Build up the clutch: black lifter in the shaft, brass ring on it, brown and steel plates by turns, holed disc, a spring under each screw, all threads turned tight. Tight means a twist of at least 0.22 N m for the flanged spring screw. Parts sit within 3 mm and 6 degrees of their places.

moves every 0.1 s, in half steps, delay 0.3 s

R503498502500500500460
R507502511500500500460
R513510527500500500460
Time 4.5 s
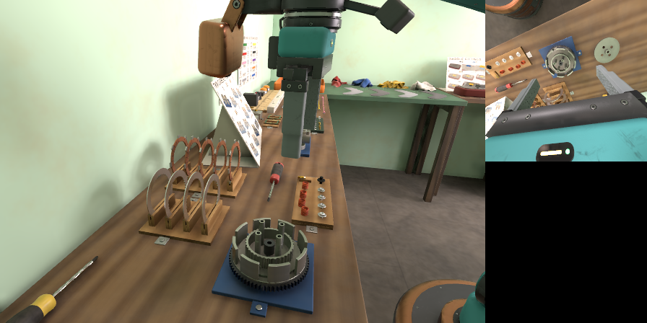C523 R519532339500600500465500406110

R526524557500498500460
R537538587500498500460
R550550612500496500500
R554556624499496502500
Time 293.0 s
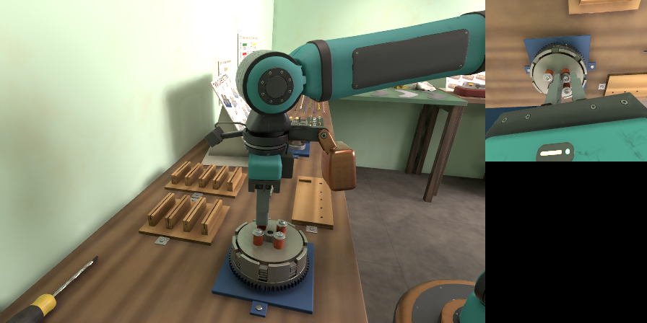C523 R509575356500600500506500600017

R503500502500636500500
R502500501500638500500
R502500501499638502500
R502500501499638502500
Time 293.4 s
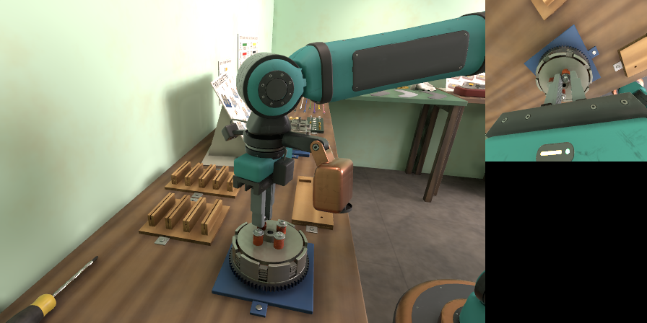C523 R509575356500600500563500577017

R502500501500638500500
R502500501500638500500
R502500501502638501500
R502500501502638501500
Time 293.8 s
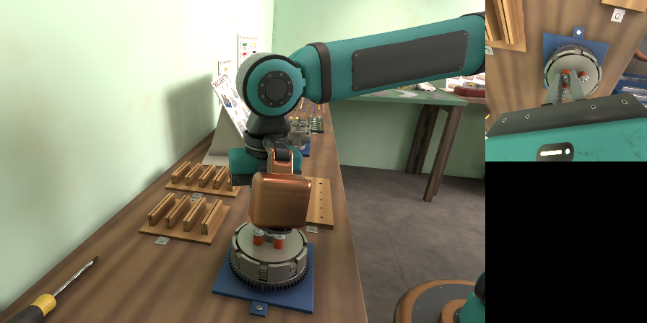C523 R509575356500600500600500505016

R502500501502638501500
R502500501501638503500
R502500501501638503500
R502500501502638501500
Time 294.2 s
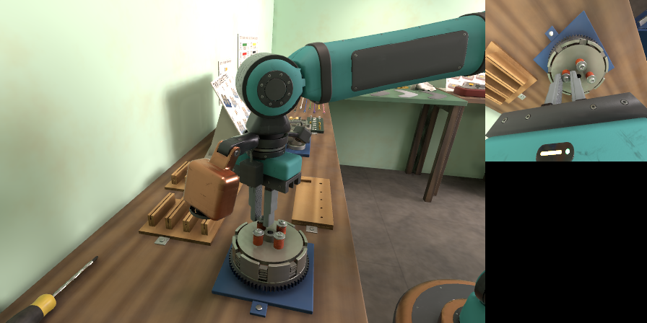C523 R509575356501600500571500430016

R502500501502638501500
R502500501502636501500
R502500501502636501500
R502500501500638500500
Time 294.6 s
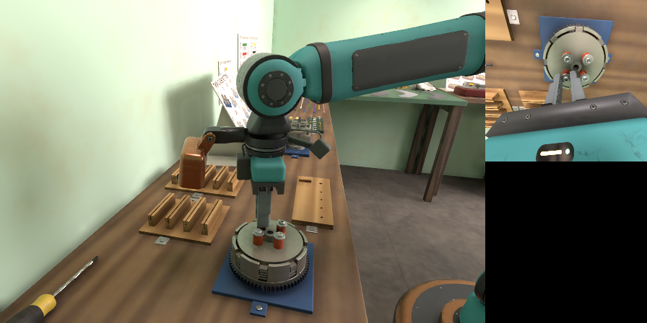C523 R509575355500600500495500400016

R502500501500638500500
R503500502500638500500
R503500502500638500500
R503500502500638500500
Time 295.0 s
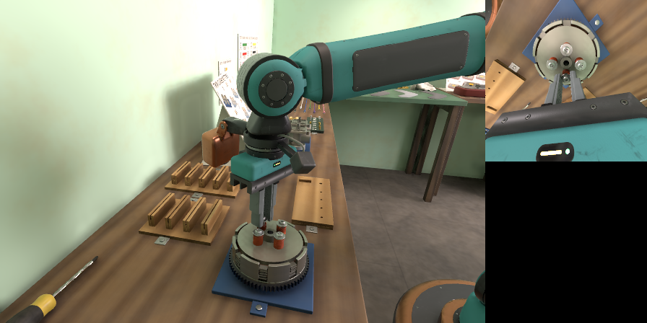C523 R509575355500600500423500436016

R503500502500638500500
R503500502500638500500
R503500502500638500500
R503500502500630500500
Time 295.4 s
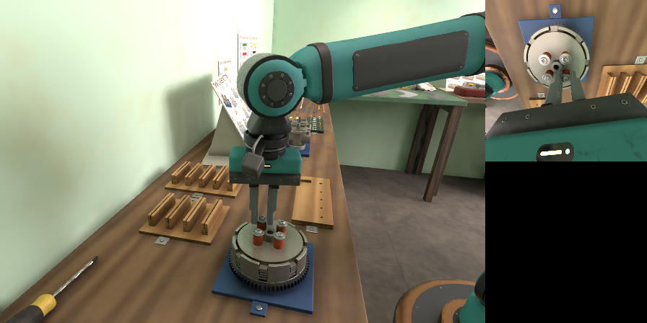C523 R509575355500600500401500514016

R503500502500592500500
hold
hold
hold
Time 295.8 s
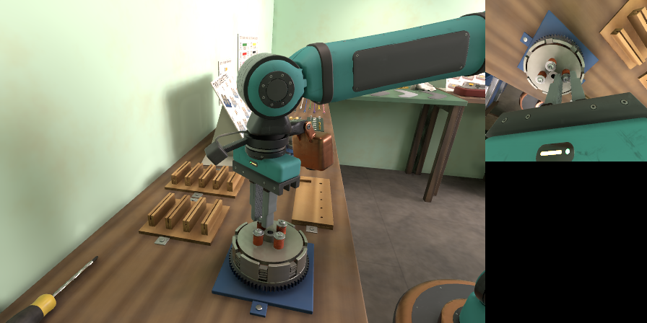C523 R509575355500600500443500582016

hold
R503500502500454500510
R503500502500408500506
R502498501500372500500
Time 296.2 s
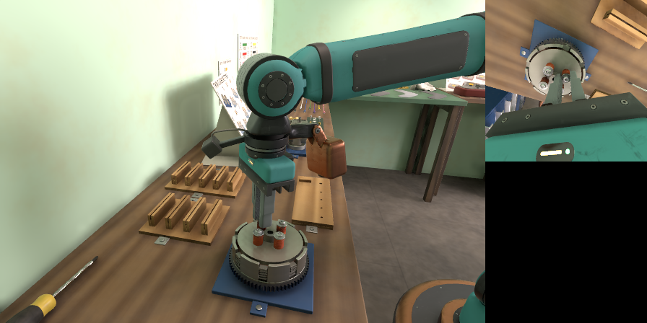C523 R509575355500600500461500592016

R502496501500364500500
R502496501500364500500
R502496501500364500500
R502496501500364500500
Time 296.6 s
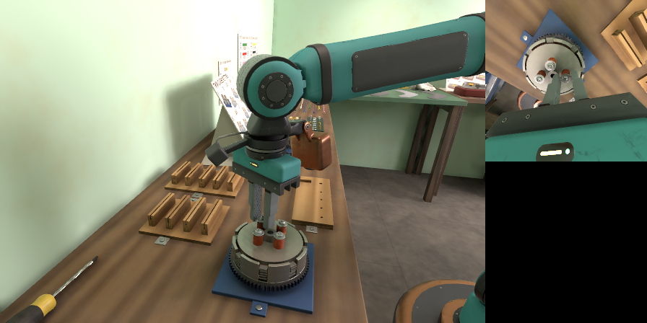C523 R509576356500600500426500567022

R503496499500364500500
R504498500499364502500
R504498500499364502500
R503496502499364502500
